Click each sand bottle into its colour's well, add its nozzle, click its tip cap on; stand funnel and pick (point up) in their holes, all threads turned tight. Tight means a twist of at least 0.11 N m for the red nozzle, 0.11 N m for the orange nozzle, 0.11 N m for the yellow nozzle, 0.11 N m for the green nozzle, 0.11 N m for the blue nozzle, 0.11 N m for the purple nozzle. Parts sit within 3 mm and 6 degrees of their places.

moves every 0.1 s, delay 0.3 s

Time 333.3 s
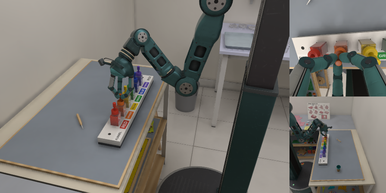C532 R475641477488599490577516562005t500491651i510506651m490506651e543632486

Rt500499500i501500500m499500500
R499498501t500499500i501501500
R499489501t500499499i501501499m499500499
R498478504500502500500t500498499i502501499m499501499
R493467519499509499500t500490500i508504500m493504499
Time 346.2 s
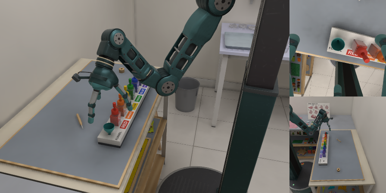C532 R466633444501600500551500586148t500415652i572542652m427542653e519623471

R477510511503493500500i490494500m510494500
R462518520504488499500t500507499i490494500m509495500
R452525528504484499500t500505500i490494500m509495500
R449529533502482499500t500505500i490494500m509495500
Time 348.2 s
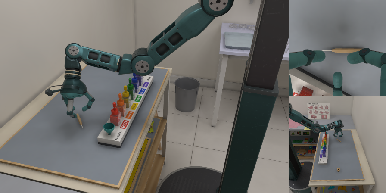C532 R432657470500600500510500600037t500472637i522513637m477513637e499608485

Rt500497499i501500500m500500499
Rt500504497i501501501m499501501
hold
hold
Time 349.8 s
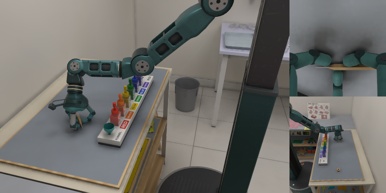C532 R432674470500600500511500599022t500479635i516509634m484509634e499608485

R500501500t500501500i499499500m501499500
Rt500503498i495497497m504497497
Rt500503498i495497497m504498497
Ri495497497m505497497
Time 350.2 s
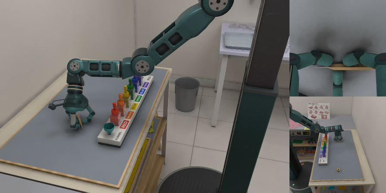C532 R432674470500600500511500599018t500483637i515509637m485509637e499608485

Ri497498499m503498499
Ri498499499m504498498
hold
hold
R501500500
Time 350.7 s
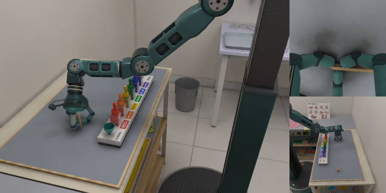C532 R432674470500600500510500599014t500485635i512507635m486508635e499608485

R501496500
R500492500
R500490500
R500488500i497499498m504498497
R499483500t500502499i497499498m505497497
R497475499i496498498m506497497
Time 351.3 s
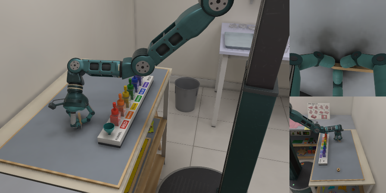C532 R432671470500600500510500599013t500485635i512507635m487508635e499609485

R494459498499501500500t500503498i495498497m506497496
R493445498498501500500i494498497m507496496
R495437504496502501500t500504497i494497496m508496495
R500441513494504500500i493497495
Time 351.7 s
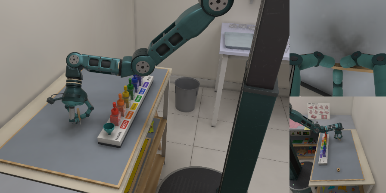C532 R431663469500600500511500599013t500485635i512507635m487508635e498608485

R509459533487510500500i494497496
R517481553479515500500i494498496m509495495
R524498564474518501500i494498496m508495495
R528505566472520502500t500503498i495498496
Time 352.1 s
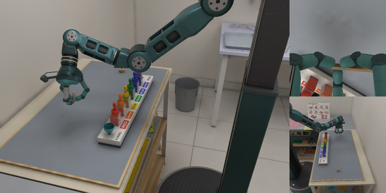C532 R430638474498599490518510598012t500486634i511506635m486508635e496605490

R532506563471522505500i494498496
R534505560470524507500i494498496
R536501557471525510500i494498496
R539499557472526511500i494499496m509495494
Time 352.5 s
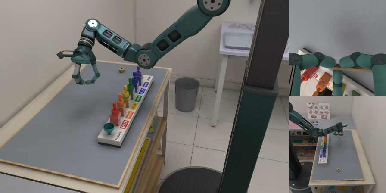C532 R439637497490591459539542582011t500486634i511506635m486508635e512614509

R541496555474527512500i494499496
R542494552476527513500i494499496
R544492549478526515500i494499496
R545491547479526515500i494499496
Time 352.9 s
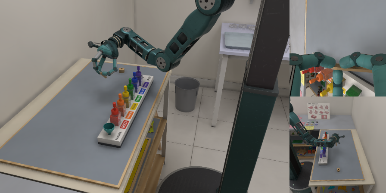C532 R454637520459564435553575540011t500486634i511506635m486508635e533623516

R548493544480526515500i494499496
R550495542482525516500i494499496
R551499539484525516500i494499496
R550506535486524515500i494499496
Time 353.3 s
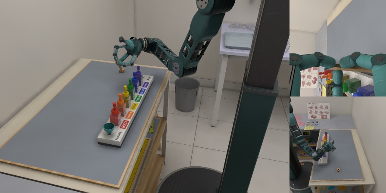C532 R471632541424531443542591495011t500486634i511506635m486508635e550629511

R536524523490517511500i494500496
R520539510495509506500i494500496
R506537503498503502500i494500496
R501525501i494500496
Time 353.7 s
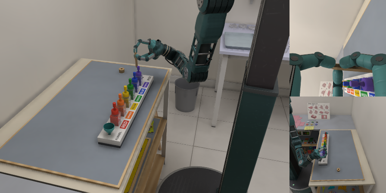C532 R492632557405502469514592464011t500486634i511506635m486508635e558631505

R499512500i494500496
Ri494500496
Ri494500496
Rt500502499i494500497
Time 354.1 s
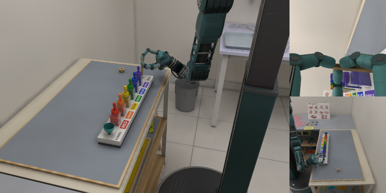C532 R495645559404497474508592461011t500486634i511506635m486508635e558630510

Ri494500497
R500503500i494500497
R500506499499500499500i494500496
R500508499i494500496
